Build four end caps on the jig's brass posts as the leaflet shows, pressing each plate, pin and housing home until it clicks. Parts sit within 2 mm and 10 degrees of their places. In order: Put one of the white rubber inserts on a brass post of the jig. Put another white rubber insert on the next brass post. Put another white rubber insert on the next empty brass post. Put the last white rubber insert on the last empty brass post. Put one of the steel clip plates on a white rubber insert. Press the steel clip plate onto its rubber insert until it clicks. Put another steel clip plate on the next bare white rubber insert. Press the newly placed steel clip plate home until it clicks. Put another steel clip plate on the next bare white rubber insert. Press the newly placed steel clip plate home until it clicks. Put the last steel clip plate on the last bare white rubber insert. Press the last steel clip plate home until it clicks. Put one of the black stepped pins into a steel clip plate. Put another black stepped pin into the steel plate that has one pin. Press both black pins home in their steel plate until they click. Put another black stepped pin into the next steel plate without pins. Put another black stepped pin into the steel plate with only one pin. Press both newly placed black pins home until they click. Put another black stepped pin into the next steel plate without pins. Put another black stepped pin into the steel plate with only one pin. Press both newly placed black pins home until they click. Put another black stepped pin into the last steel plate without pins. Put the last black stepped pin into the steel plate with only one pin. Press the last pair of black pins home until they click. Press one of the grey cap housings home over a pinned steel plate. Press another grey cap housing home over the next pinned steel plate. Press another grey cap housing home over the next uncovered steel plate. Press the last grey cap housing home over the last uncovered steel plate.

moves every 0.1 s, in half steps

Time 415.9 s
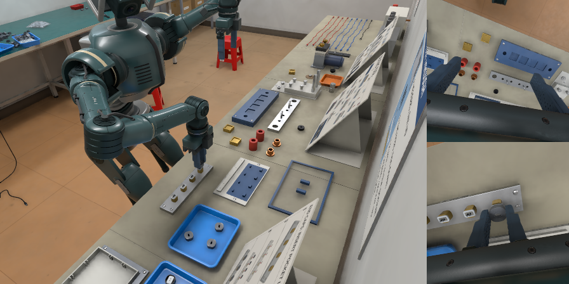C537 R483671444499600499550501587025e436600389 L508603523500600499538501592110e511571595

hold
R498508499
R498514499
R500514500
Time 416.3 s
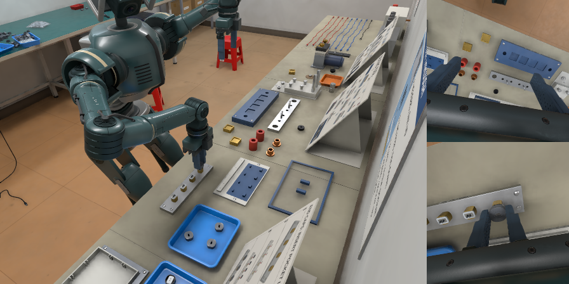C537 R483672443499600499550502587025e436600389 L508603523500600499538501592110e511571595

R500510500
R500506500
R500506500
hold
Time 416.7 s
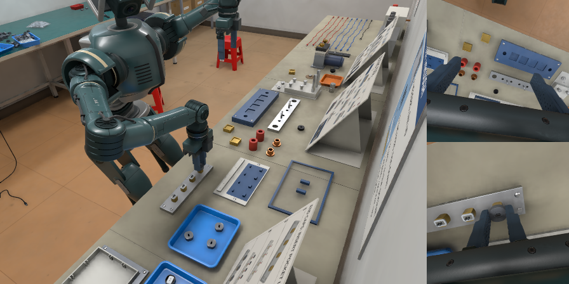C537 R483674444499600499550501587025e436601389 L508603523500600499538501592110e511571595

R500504500
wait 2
R500504500
R500508500
R500512500
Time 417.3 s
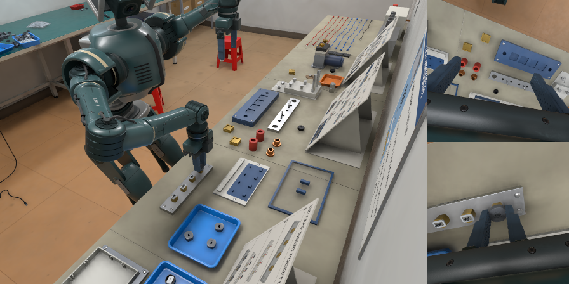C537 R483675444500600498550501587025e436602389 L508603523500600499538501592110e511571595

R500514500
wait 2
R500508500
R500504500
R500502500
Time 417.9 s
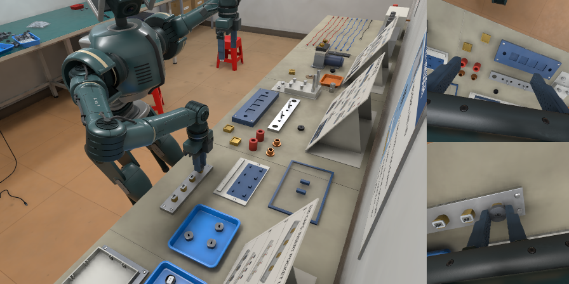C537 R483675444499600499550502587025e436602389 L508604523500600499538501592110e511571596

R500502500502500501510
hold
hold
hold
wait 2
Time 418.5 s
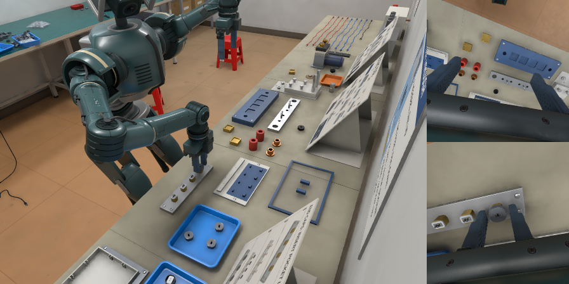C537 R483675444499600499550501587035e436602389 L508603523500600499538501592110e511571595

R500490500
R500478497500502500500
R502474479498506499500
R506476458500512500500
